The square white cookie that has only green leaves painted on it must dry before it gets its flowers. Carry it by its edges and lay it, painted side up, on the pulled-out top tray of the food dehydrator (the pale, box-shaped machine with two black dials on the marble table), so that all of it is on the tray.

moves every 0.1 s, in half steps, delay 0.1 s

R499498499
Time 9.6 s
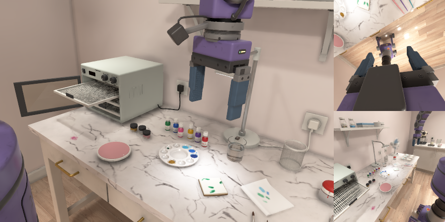C524 R524544360501600500557499418094e482440348

B502504500
B508514500
B517527500
B524538500
R490496518 B528546500
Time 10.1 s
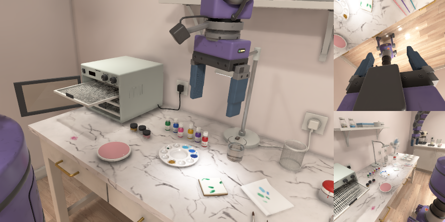C524 R525544367500600501557500418094e481440355

B530550500
B530548500
B527541499
B521531500
R505498483 B513520500
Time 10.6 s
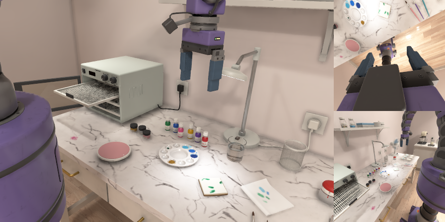C524 R521544400501600499557499418094e479440384

hold
hold
hold
hold
hold
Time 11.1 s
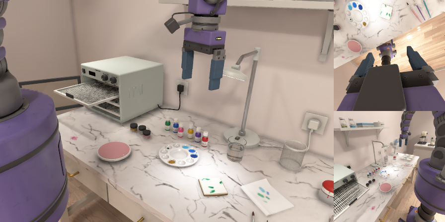C524 R523544400501600500557500418094e481440387

hold
hold
hold
hold
hold
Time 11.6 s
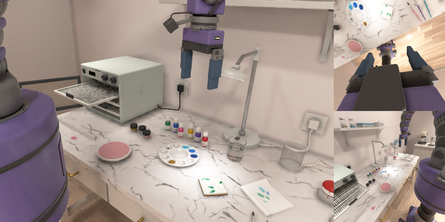C524 R522544402501600500557499418094e479440390

R501514501500502500500
R506532502500506500500
R513554506500510500500
R516572509500512500500
R518586510500514500500
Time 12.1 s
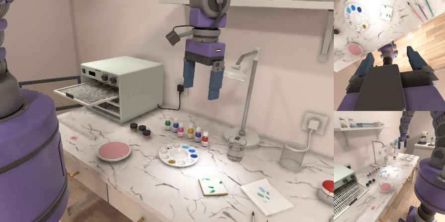C524 R524551403501600500553500415094e483445391

R521596513501518499500
R522600511501518499500
R522600511500518500500
R523600513500518497500
R522602514500518497500
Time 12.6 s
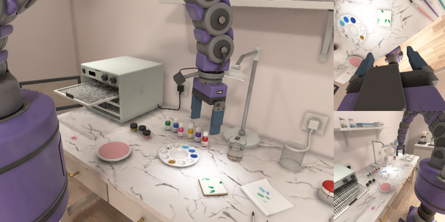C524 R531580407499600500538500408094e497465397

R524600516501518499500
R525600514501518499500
R526600513500518497500
R526598515500518497500
R525600517501516499500
